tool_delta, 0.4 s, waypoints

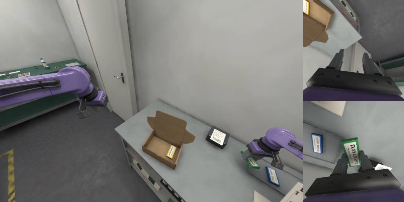R 549 593 263, -1 100 5, -99 -1 14, 39. L -236 331 374, 3 93 37, -100 0 8, 57. Base. Camera 714, 0 60 80, 100 0 0

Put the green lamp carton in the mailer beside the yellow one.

R523666476503505521496 L500500500500500500500 B500500500
